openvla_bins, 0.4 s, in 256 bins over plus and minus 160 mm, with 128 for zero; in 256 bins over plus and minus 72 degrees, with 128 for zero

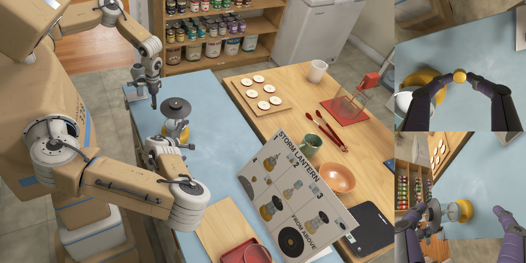R -46 33 1078, 34 -9 94, -7 99 12, 118, tips 0 -68 146, 0 67 146. L -203 -129 1367, -7 66 75, -17 -74 64, 19, tips 0 17 145, 0 -18 146. Base. Camera 1059, 8 -67 -74

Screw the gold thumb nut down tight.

101 121 147 154 118 190 240 128 128 128 128 128 128 134 75 68 129 120 119 6 128 120 122 128 138 119 128 128 128
